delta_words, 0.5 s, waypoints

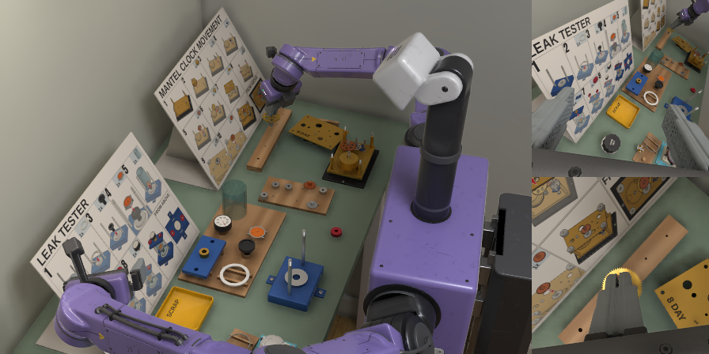R 8 1359 1822, -22 91 34, 84 0 55, 1. L -269 1117 1032, 2 50 87, 98 -16 7, 94. Base. Camera 1461, 0 66 75, 100 0 0

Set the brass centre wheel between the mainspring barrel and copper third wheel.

R right 17 up 43 near 9 cw 1 close 1 L right 0 B500500499
